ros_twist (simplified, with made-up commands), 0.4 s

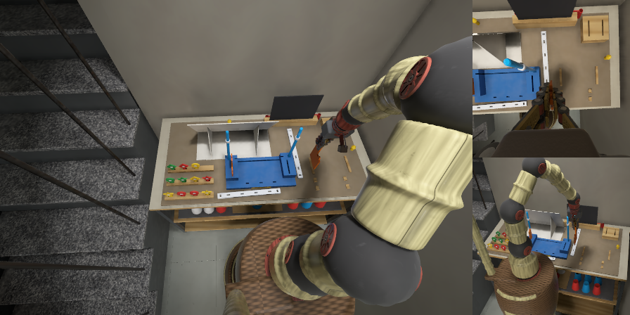R 464 -241 286, 21 -3 -98, -9 -100 1, 5. Base. Camera 40 180 1035, 48 -7 -88, -14 -99 0

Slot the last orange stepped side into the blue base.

twist: {linear: {x: 0.056, y: 0.172, z: -0.051}, angular: {x: 0.00, y: 0.00, z: 0.00}}
gripper: {position: 0.000}
cmd_vel: {linear: {x: 0.000, y: 0.000}, angular: {z: 0.000}}
